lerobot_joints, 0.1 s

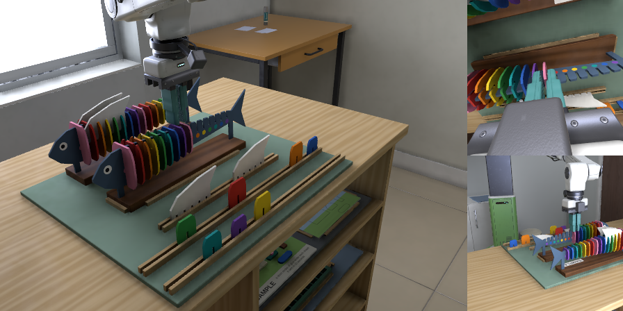R joints -73 69 97 60 -75 -74 -12, 779 341 922, 0 -1 -100, 37 -93 1, 10. Torso joints 583. Camera 25 604 1259, 78 -40 -48, -47 -88 -2
{"j1.pos": -73.3, "j2.pos": 69.0, "j3.pos": 97.1, "j4.pos": 60.5, "j5.pos": -75.0, "j6.pos": -73.9, "j7.pos": -12.1, "grip.pos": 10, "t1.pos": 583.1}

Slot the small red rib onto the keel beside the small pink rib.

{"j1.pos": -74.4, "j2.pos": 71.0, "j3.pos": 97.7, "j4.pos": 63.5, "j5.pos": -76.3, "j6.pos": -75.0, "j7.pos": -10.2, "grip.pos": 21, "t1.pos": 582.8}
